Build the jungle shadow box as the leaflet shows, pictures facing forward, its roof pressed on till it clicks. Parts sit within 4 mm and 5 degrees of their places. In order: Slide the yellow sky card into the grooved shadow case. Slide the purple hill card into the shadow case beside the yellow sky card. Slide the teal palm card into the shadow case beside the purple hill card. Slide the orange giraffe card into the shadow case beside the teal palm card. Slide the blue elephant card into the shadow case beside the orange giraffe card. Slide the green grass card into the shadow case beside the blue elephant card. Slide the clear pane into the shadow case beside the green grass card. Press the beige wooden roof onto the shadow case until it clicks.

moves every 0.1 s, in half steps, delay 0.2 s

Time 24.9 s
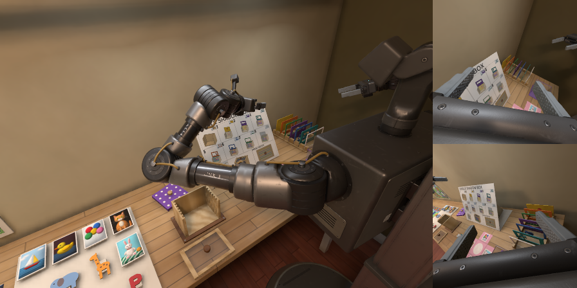C533 R644603497411535528535518592110e741617445 L531591455549534580585502447110e456603372

hold
B499500504
B496500515
B492500530
R497498497 L497498495 B488500544
B486499555
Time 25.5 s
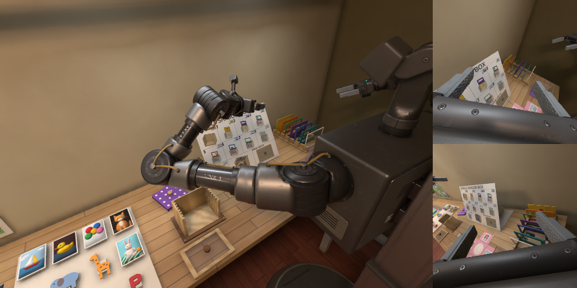C533 R638603498409535524531518593110e738618449 L528591451545534582587502451110e456603364

R497498497 B483499564
L500500498 B482499569
R500500500 B481499571
B481499571
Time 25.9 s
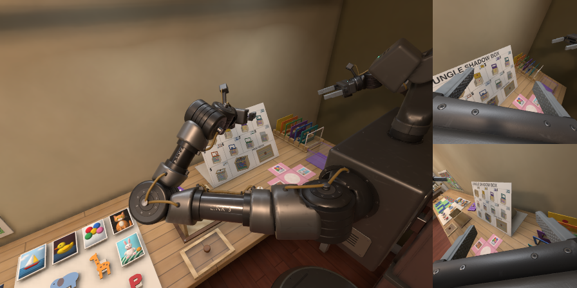C533 R614603493407535506513518597110e721617465 L514591427529534589595502468110e460603328

L500500500 B481499568
B484499561
B487499551
B489499540
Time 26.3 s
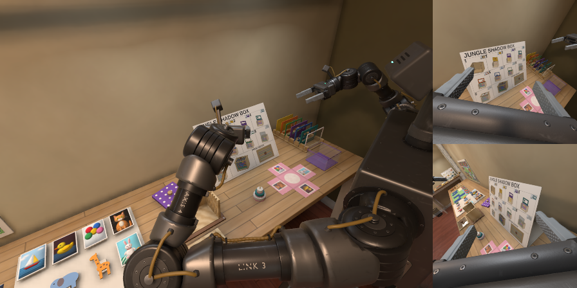C533 R589603484407535487493517598110e700617478 L505590398511534593599502488110e472603291

B493500525
R502500501 L503500503 B497500510
R503500503 L501500506
hold
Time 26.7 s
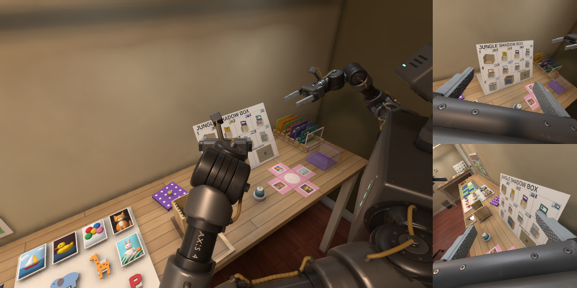C533 R579602478409535480485517597110e690617482 L503590386503534594600502497110e479603277

hold
hold
hold
hold
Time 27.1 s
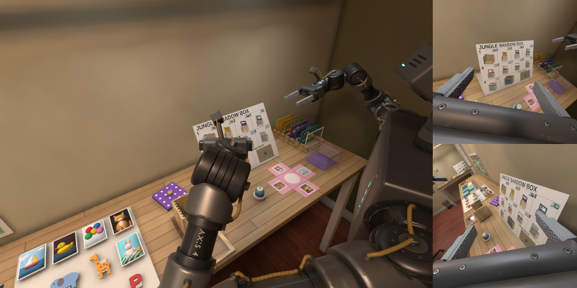C533 R580603479409535480485518597110e690617482 L503591387503534594600502496110e479603277

hold
R504504509493506497460 L505498505499494496460
R509508519486514495460 L510496508500488490460
R513512528481522490460 L515492513498484484460
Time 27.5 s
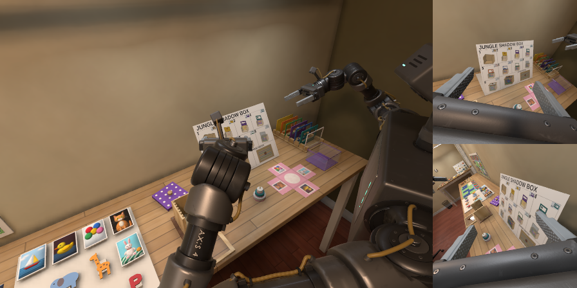C533 R580603480409536480487519597110e690618482 L503590387502534594600501498110e479602278

R516516533477526489460 L516492517497480480460
R517516537474528488460 L519490518497478478460e496446536
R517518537474530488460 L521492518497476478460e500428535
R519516537476530487460 L521490518497476478460e503418530
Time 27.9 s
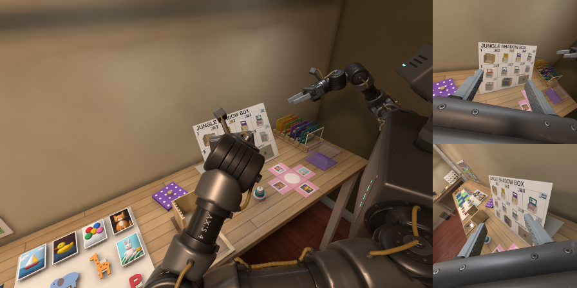C533 R583606486409540490505535594069e691619481 L506589390494536593599488511063e478595285

R519518537474530488464 L520492516497476478470e508418535
R519518537474530488500e518474498 L521490518497476478500e512410534
R519518537474530488500e520466497 L521492518496476476500e518408535
R519516537474530488500 L521492518496476476500e525408535
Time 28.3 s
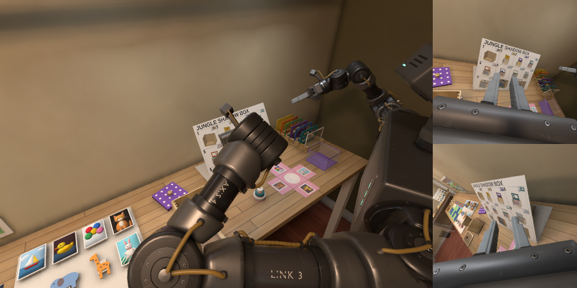C533 R587610494412547501527549582019e693616480 L510587394484539591592473528018e480578292

R518518535474528488500 L522492515496476476500e530410538
R518518535474528488500 L520492516497476478500e535412537
R521520536474530488500 L520492516496476476500e541412535
R520518534474530488500 L522494515496476476500e545416533
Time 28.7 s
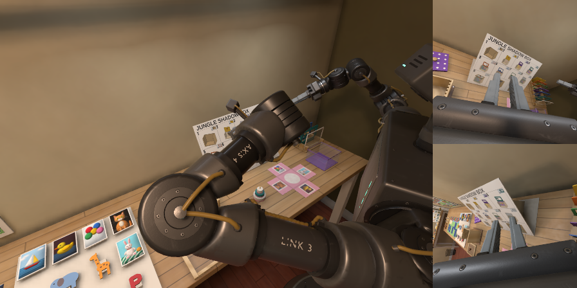C533 R590613501417555509547560565019e695610480 L515586397476544586581460543018e485560299

R520518534474530488500 L522492515496476476500e551418531
R520518534474528488500 L523492517497476478500e552424529
R520518534474528488500 L523492517497476478500e556428528
R520518534474530488500 L522492515497476478500e555434524
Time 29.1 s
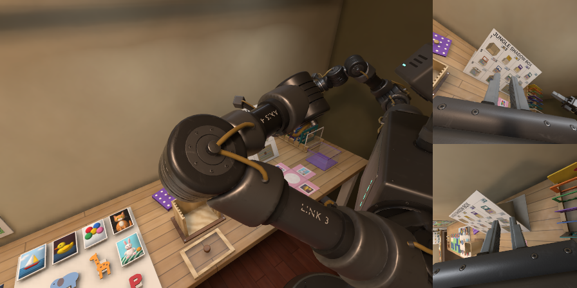C533 R595617508425565515564565541019e696603481 L519584401470551581565449557018e495543306

R520518532474530488500 L522492515496476476500e556438522
R520516532476530487500 L522492515496476476500e556444520
R520516532476528487500 L522492515497476478500e556450520
R520518532474528488500 L522492515497476478500e549462525
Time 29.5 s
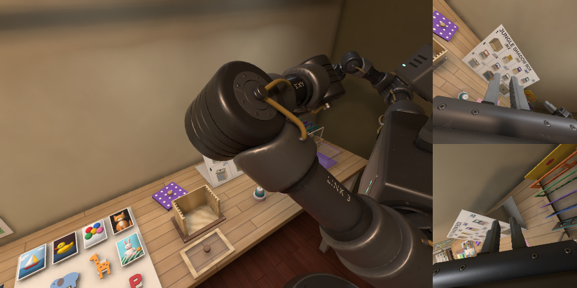C533 R599621515435574517576564515019e696592481 L523583404465558574545441567018e507530310

R522518532474530488500 L522494515497476478500e541472527
R520518532474530488500 L523494517498478476500e543472525
R520518530474530488500 L525492517498476476500e548470520
R521516530474528488500 L524492515497476478500e544476522
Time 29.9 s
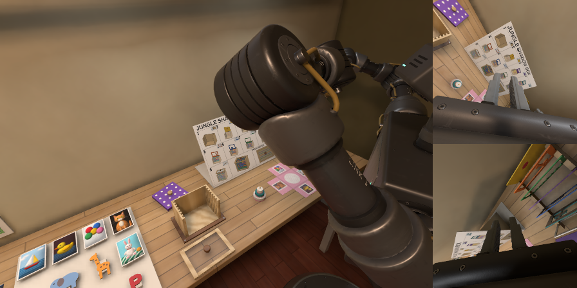C533 R603625522445582515581557487019e693580481 L528581408463565566523437574018e516523316

R521516530474528488500 L524492515497476478500e535486527
R520516532474530488500 L525492517497476478500e529490528
R520518530474530488500 L522494515497478478500e525494529
R520518530474530488500 L524494515496478476500e525494527
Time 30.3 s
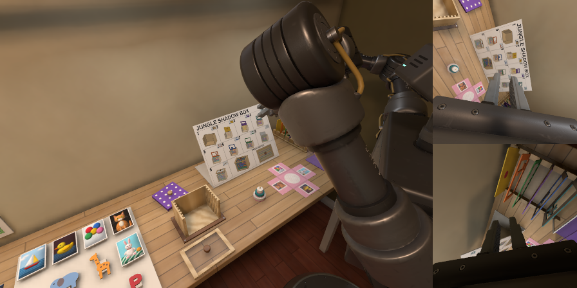C533 R607628528455589509580545461019e686570482 L533580411463572559500437577018e524520321

R520520530474530488500 L525492517496476476500e532490523
R518522531474528488500 L525492517497476478500e539486517
R518524533474528488500 L525492517499476478500e535490518
R517528535476528487500 L524494515499478478500
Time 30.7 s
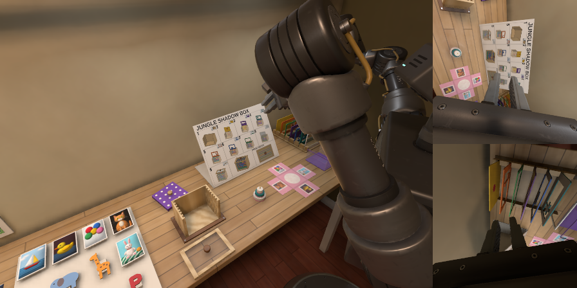C533 R611632534464593501573529438019e675564484 L538578414467579551477441577018e531518326

R513534538476530487500 L522494513497480480500
R508546541476528487500 L517494510498484484500
R502558545477526489500 L512496507499488488500
R495562540486516493500 L507498504
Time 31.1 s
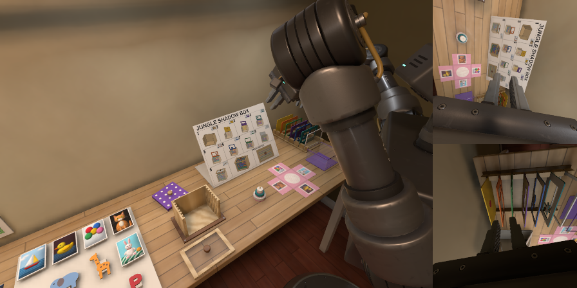C533 R614639542472595491560510421019e658564488 L543577417471584545458446573018e535517330

R490554529 L502500501500498498500
R493530516500502500500
R499508504
hold
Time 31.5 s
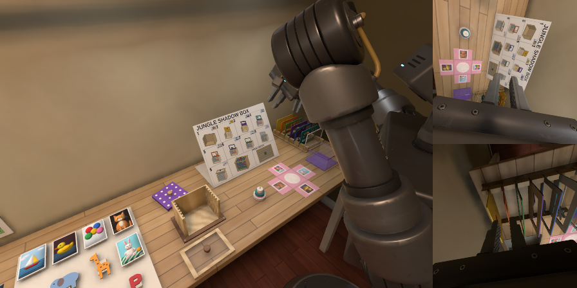C533 R613650549474596486554503416019e644573492 L543577418472585544454448572018e536518331

hold
L498500500
hold
R500502502
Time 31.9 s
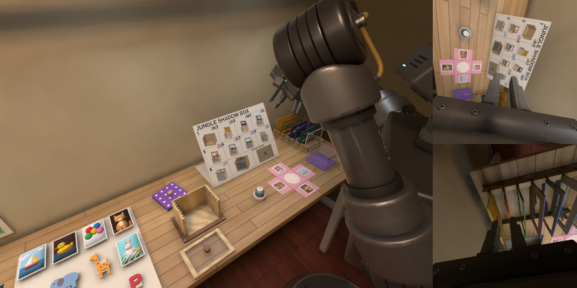C533 R613650549474596487554503416019e644573492 L544577418472585544454447572018e536518331

R497506515e484508502
R492512529e468520503
R487526532e468532505
R486536526e487528507
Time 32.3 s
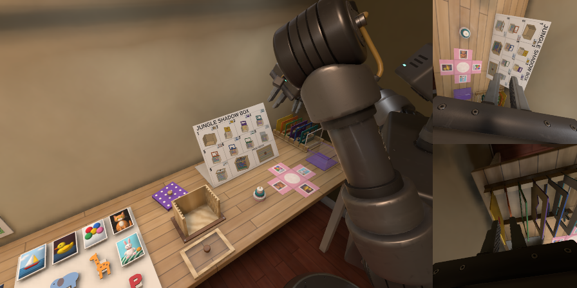C533 R612651551474595486554503416019e641575492 L544577418472585545454447572018e536517331

R489538513e505514505
R492532500e511504502
R495520495e511500502
hold
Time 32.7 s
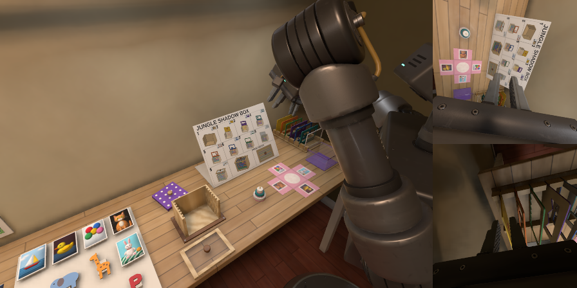C533 R610658555474596486554503416019e640579493 L544577418472585544454448572018e536518331

hold
hold
hold
R500500500500500500482
hold
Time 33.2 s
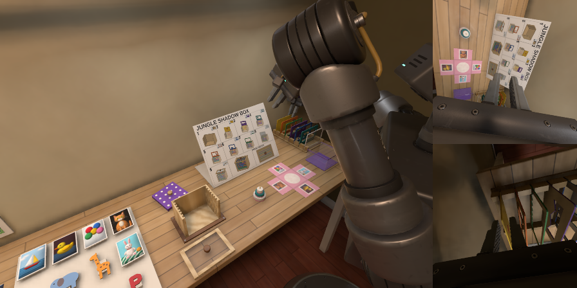C533 R609659554474596487554503416019e640579493 L543577418472585544454448572018e536518331

hold
hold
R502486500 L502502501
R501466498 L508506508
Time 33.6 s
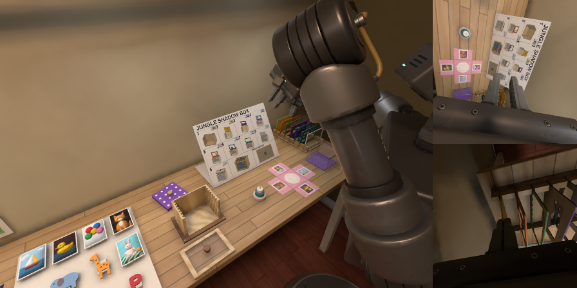C533 R609659554474596487554503416001e640579493 L543577418472585544454448572018e536518331

R500440498 L514510515
R500420498 L519514520
R499404496502500501500 L520518524
R495392489503500503500 L519524528
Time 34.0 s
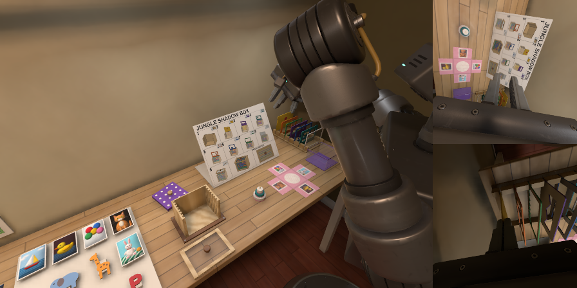C533 R609649554474596487554503416001e640573491 L546579421472585544454447572018e537518334

R493386477507500504500 L517528529
R486388466512500507500 L515528527500500500500
R481392453517500510500 L509526522
R478398443519500512500 L505526519
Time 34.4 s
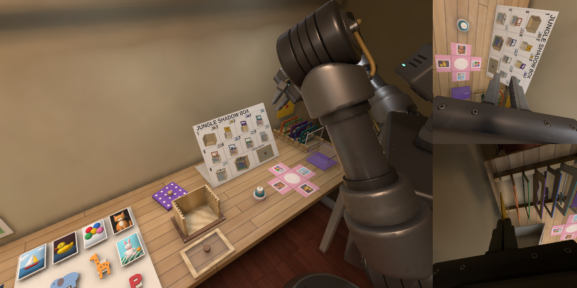C533 R608627551470595492554510416001e645556485 L549584427472585544454448572018e540521341

R474404434522500513500 L502524516
R470412427520500514500 L499518513
R469422421517500512500 L498512509
R465432414517500510500
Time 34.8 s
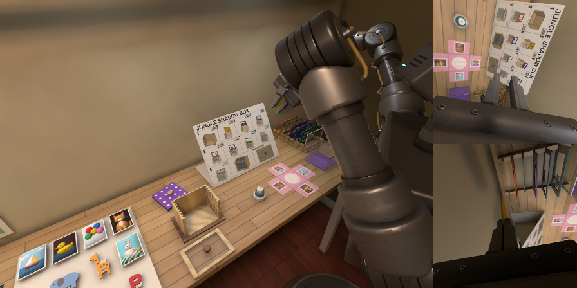C533 R603607538461592506552527419001e663541475 L550589430472585544454448572018e540524345

R461444404514500509500
R461456398512500507500
R461468394510498506500
R458480391505498505500
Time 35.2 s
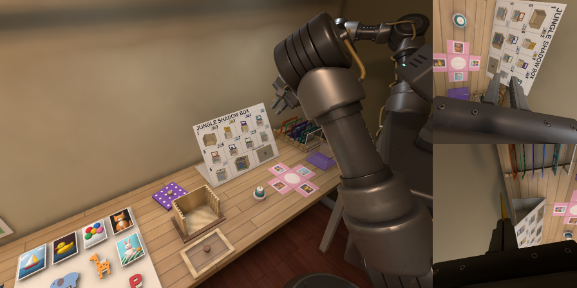C533 R595596519456588516549539422001e677536467 L550590431472585544454448572018e540524346

R458488391503500505500
R458494391503500503500
R457496389505500503500
R457496389505498503500
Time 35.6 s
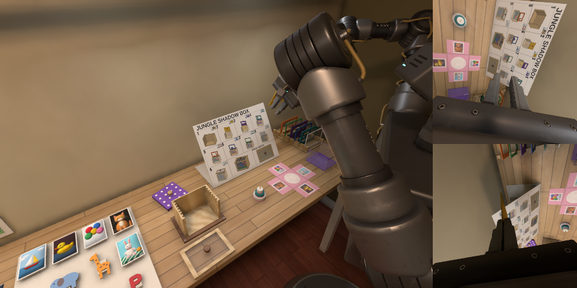C533 R587593497453586520548544424001e680533462 L550590431472585544454448572018e540524346

R457496387503498503500
R458496391503498503500e468474485
R458498391503500503500e457478494
R458498391503500503500e446480498
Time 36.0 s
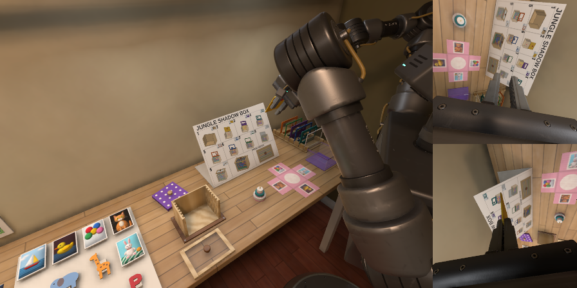C533 R579592475451584523547548426001e676526457 L550590431472585544454448572018e540524346

R458498391502500501500e436480499
R459496395502498501500e427480497 L500500498
R463496406503498503500e429482494
R470498427e438484492
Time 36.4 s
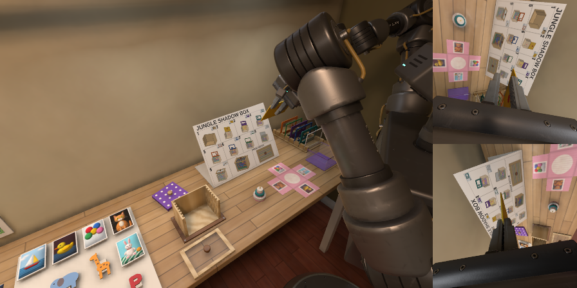C533 R570591453450582526546551427001e663521456 L550590431472585544454448572018e540524346

R483500453500500502500e457490494
R493500477e479496497
hold
hold
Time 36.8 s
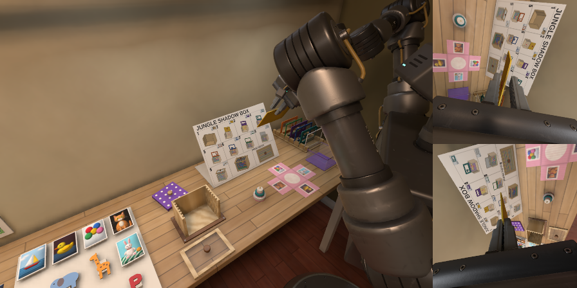C533 R566591442448581527545553428001e654519454 L550590431472585544454448572018e540524346

hold
L500500500500500500482
hold
hold
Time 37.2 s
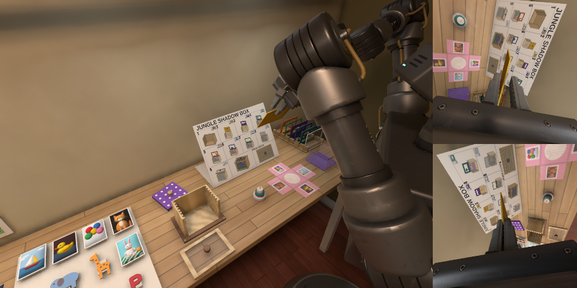C533 R566591442448581526545552428001e654519454 L550590431472585544454448572016e540524346

hold
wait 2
R500498500500500500517
hold
hold
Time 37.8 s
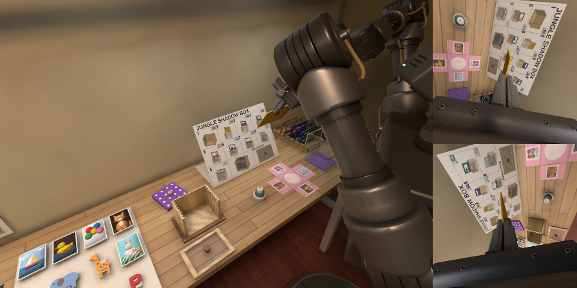C533 R566591442448581526545552428001e654519454 L550590431472585544454448572001e540524346

hold
hold
hold
R510492500 L490500494
R529476501 L470500485498500499500
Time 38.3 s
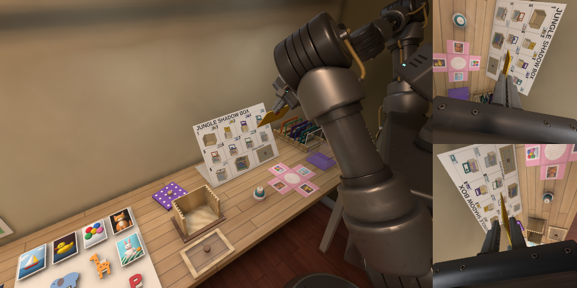C533 R566591442448581526545552428018e654519454 L550590431472585544454448572001e540524346

R549470517 L449500475e464498471
R562480545498500499500 L430500465495500497500e454498462
R563498574495500495500 L421502461
R555514592495500495500 L415504461495500497500
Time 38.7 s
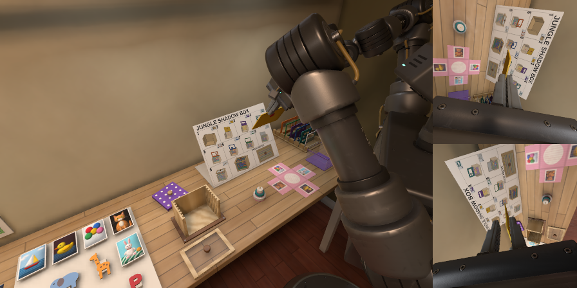C533 R575586446448582526545552428018e666523457 L541590426473586543454449573001e534524341

R550524599495500495500 L408506460495498497500
R548526600495500495500e552582554 L408504458495500497500
R550526597495500495500e549574540 L411502455495500497500
R550526597495500495500e549554517 L414500457495500497500
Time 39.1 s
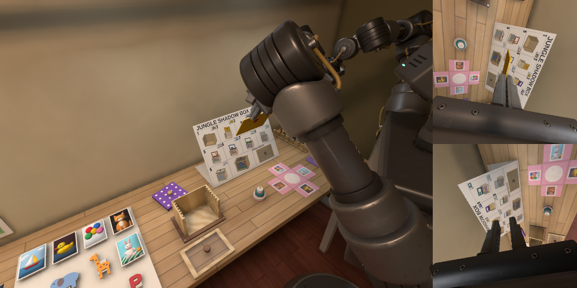C533 R585590465451584522548547426018e679538468 L522591418475588540453453574001e521526331

R550526599495500495500e548542505 L412502457495498497500
R548530598495502495500e540534503 L412502457495500497500
R547536594495502495500e531526501 L412504459493500497500
R547544594492502494500e521524503 L410508458493500497500
